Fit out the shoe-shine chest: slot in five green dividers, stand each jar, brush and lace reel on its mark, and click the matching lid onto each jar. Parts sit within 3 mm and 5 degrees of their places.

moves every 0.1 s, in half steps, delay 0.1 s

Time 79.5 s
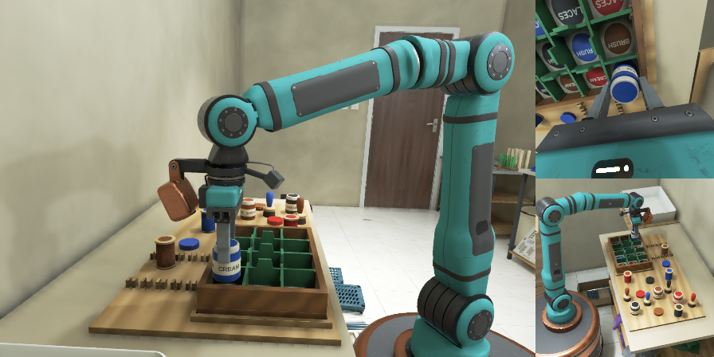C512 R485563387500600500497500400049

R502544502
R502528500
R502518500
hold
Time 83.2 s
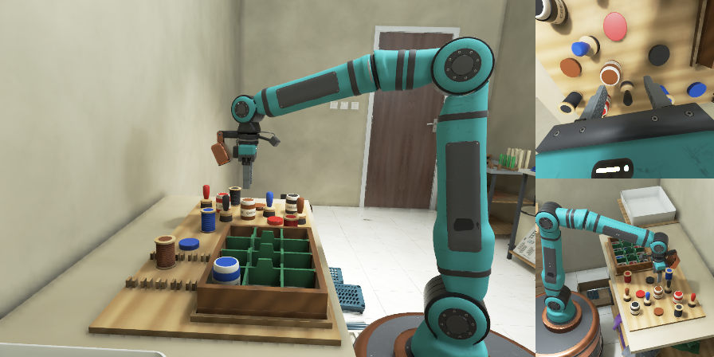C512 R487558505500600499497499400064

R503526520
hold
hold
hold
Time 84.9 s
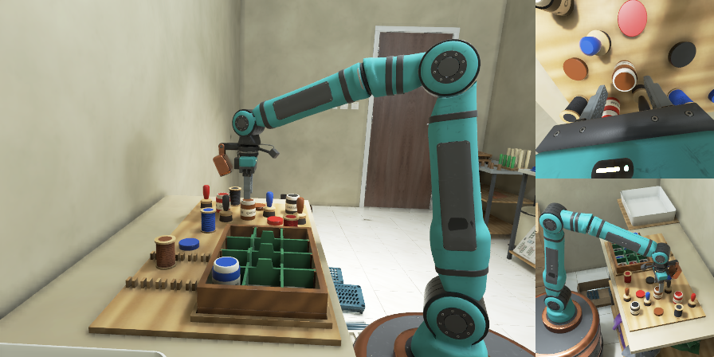C512 R486568509500600500497500400064

R502536498
R502518498
hold
hold
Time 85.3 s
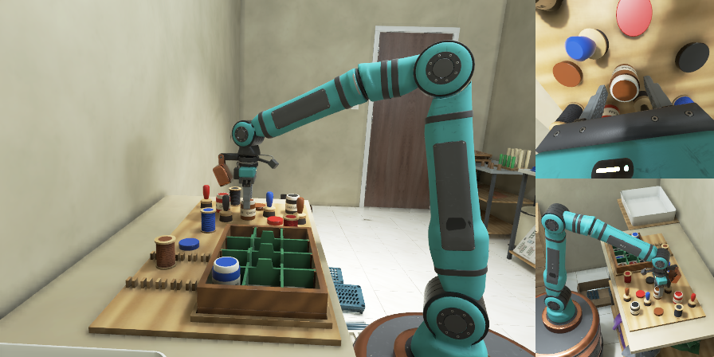C512 R487575509500600500497500400064

R502498498500500500479
hold
hold
hold
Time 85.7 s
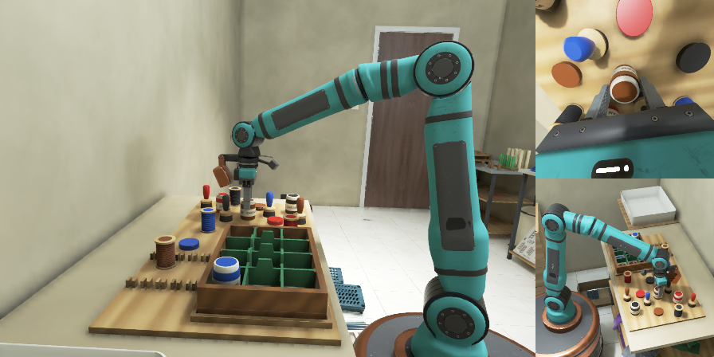C512 R487575509500600500497500400050

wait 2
R502470498
R502442494
R501408478
R503390456
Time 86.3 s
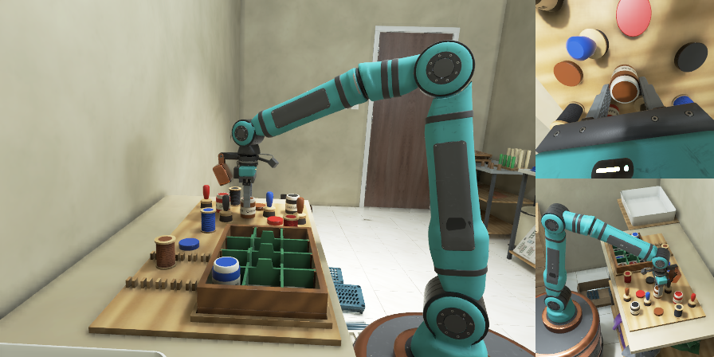C512 R487572509500600499497499400049

R502392426
R501404400
R500428378
R500446366
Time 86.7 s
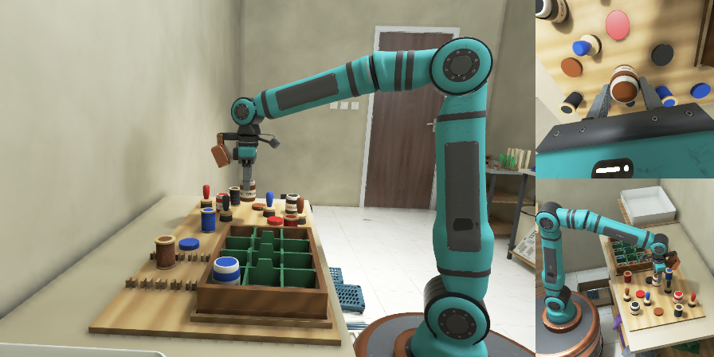C512 R487556500500600500497500400049

R502464360
R501474356
R501484354
R501492352
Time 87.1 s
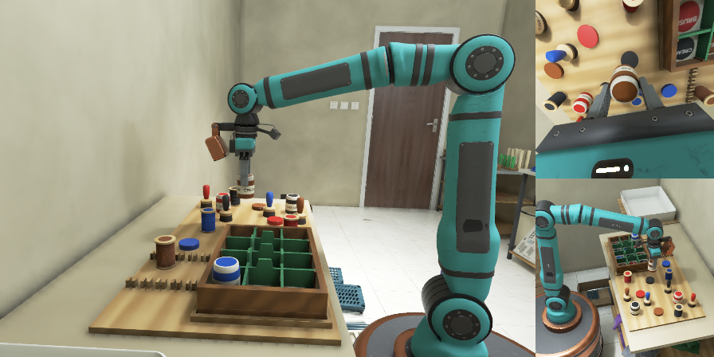C512 R486548475500600500497500400049

R501496352
R501500352
R499504352
R501510354
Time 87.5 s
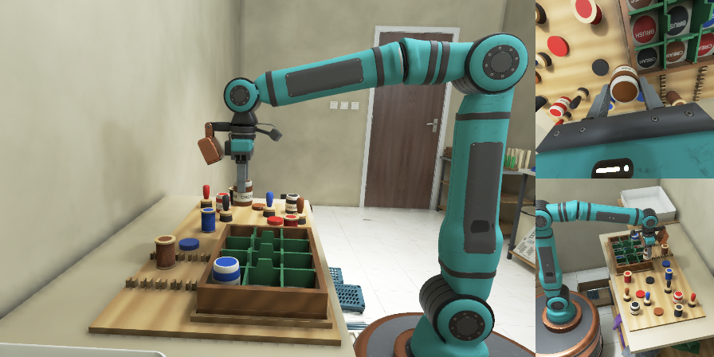C512 R486548455500600500497500400049

R501524356
R502536366
R501544396
R500546432
